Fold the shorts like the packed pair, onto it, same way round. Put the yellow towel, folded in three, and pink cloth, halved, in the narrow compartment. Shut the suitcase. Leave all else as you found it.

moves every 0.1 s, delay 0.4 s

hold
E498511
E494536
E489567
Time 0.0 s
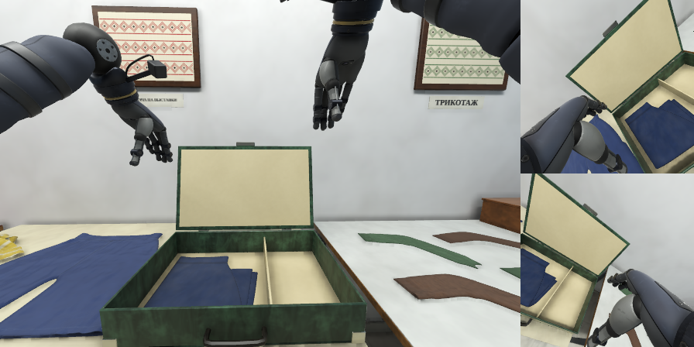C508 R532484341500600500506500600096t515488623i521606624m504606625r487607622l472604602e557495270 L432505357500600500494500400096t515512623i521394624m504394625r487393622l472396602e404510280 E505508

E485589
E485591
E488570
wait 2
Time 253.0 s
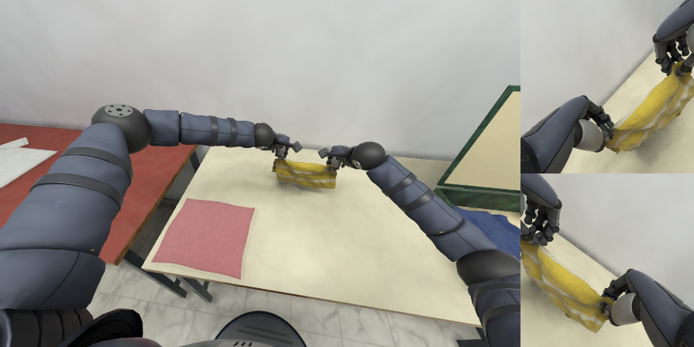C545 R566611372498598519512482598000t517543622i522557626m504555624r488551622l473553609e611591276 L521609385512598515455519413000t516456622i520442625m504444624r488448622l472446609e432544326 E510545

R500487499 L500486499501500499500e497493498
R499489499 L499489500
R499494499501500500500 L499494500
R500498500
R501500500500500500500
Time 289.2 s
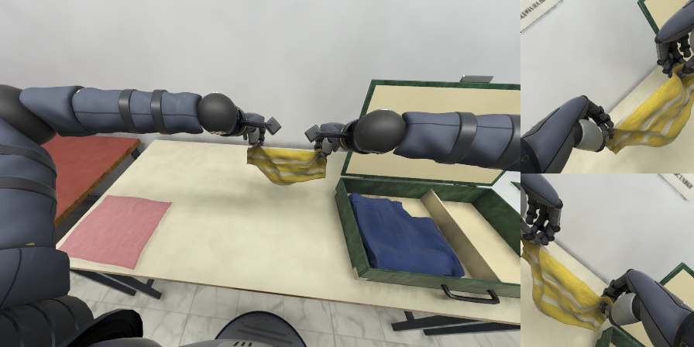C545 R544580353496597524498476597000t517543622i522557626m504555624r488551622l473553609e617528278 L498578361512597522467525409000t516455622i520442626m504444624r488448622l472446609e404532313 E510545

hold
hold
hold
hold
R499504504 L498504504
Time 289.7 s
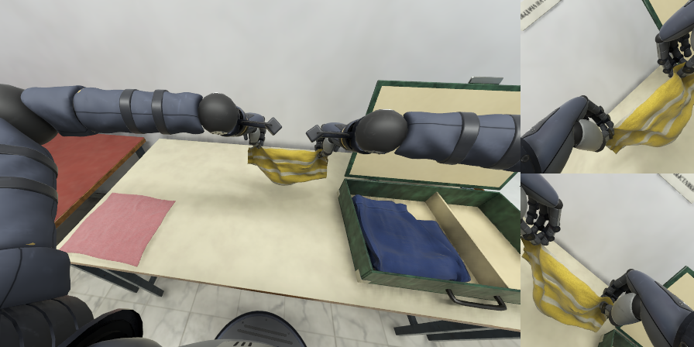C545 R544580353496597524498476597000t517543622i522557626m504555624r488551622l473553609e617528278 L498578361511597522467525409000t516455622i520442626m504444624r488448622l472446609e404532313 E510545

R497510509499499500500 L496510508499499500500
R495514513 L495514511
R494515515 L494515513
R493516516500499500500 L493516515500499500500
R493516517 L493517515
R493518518499499500500 L493518515499499501500
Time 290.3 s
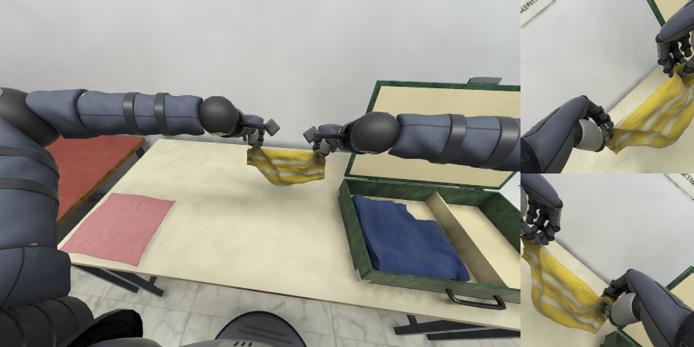C545 R543583355496597523497476597000t517543622i522557626m504555624r488551622l473553609e616529279 L497581363511597521468524408000t516455622i520442626m504444624r488448622l472446609e404533313 E510545

R493520519499499500500e489508513 L492519516
R494520518500499500500e489508512 L493520516499499500500
R493520516500499500500 L493521514
R493520514500499500500 L493521512500499500500e502506502
R494520511499499500500 L494520510500499500500e502507502
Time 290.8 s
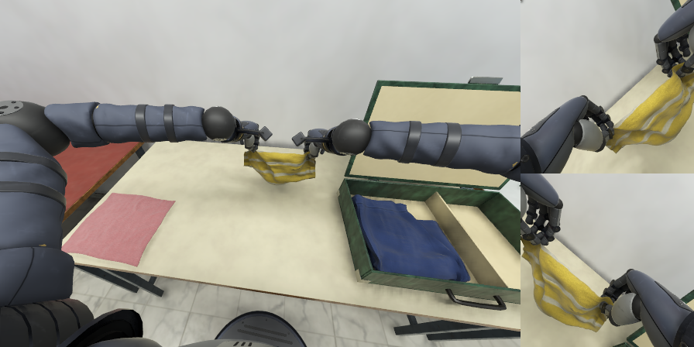C545 R539592365496597522496478597000t517543622i522557626m504555624r488551622l473553609e611534287 L493590371510597520469522408000t516455622i520442626m504444624r488448622l472446609e403538314 E510545

R495520508 L495519507500499500500
R497520506500499500500 L496519504499499500500
R497520502 L497519503
R497519500499500500500 L498519500499500501500
R498519499 L497520498499500501500
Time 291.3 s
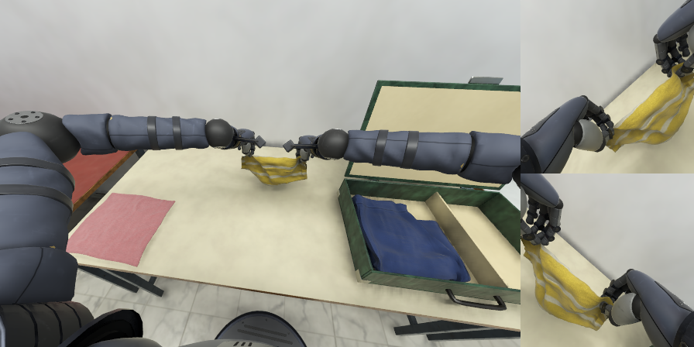C545 R536603373495598521494479598000t517543622i522557626m504555624r488551622l473553609e604540293 L489602378510598519470521407000t516455622i520442626m504444624r488448622l472446609e403543315 E510545

R498520498498500500500e495507504 L497520498498500500500
R498519498 L498520498
R498518497499500500500 L499518497499500501500
R499517494498500500500 L499516495498500501500e502504501
R499515492498500500500 L499515492e501502501
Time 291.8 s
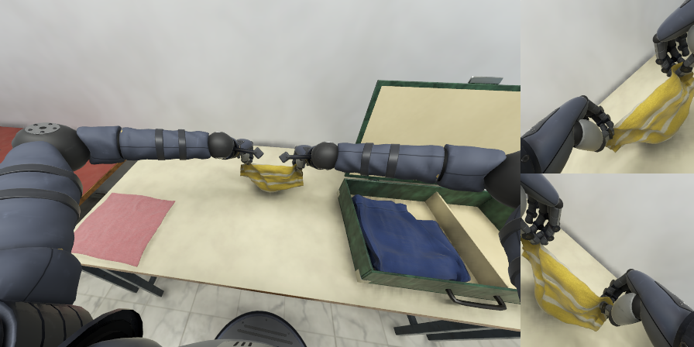C545 R534613373495598519493480598000t517543622i522557626m504555624r488551622l473553609e602547296 L488611379509598518471520406000t516455622i520442626m504444624r488448622l472446609e404549316 E510545

R499514489498500500500 L499513488498500501500e500503500
R498512486498500500500 L498513485497500501500
R498512484497500500500 L498513485
R498513485 L498513485498500501500
R498513486498500500500 L498512486498500501500
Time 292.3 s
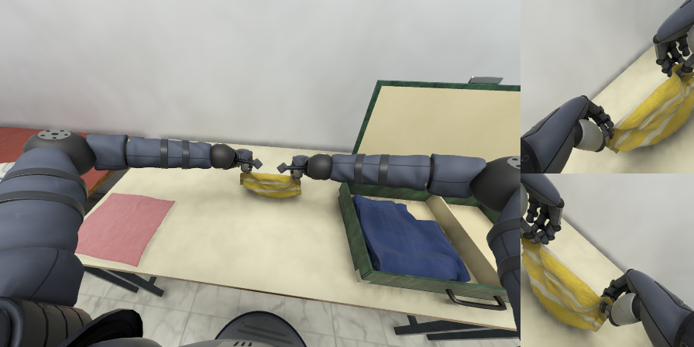C545 R533624370495599516493484599000t517543622i522557626m504555624r488551622l473553609e600551297 L487622376508599514471516406000t516455622i520442626m504444624r488448622l472446609e404553316 E510545

R499513486498500500500 L499512486498500500500
R498513486498500499500e500503500 L498513486498500500500
R498512486498500499500 L498512486498500501500
R498512486498500500500 L498512486
R498512487498500500500 L499512487498500501500
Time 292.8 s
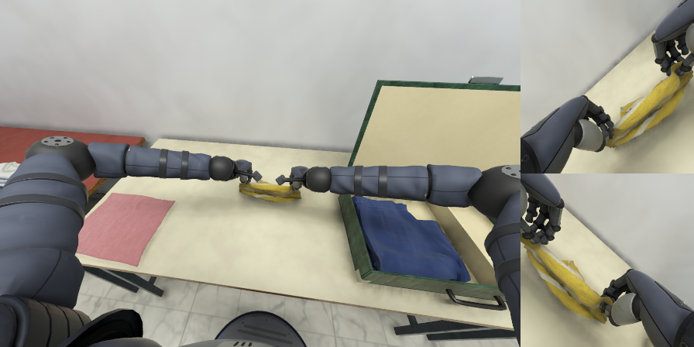C545 R532630363495599512493488599000t517543622i522557626m504555624r488551622l473553609e602555296 L486628368507599510470512405000t516455622i520442626m504444624r488448622l472446609e403556315 E510545

R499512488498500500500 L499512488
R498512488 L499512489498500500500
R499512489499500500500 L498514489e499504499
R499511490499500500500 L498514490
R500511491499500500500 L499514490499500501500
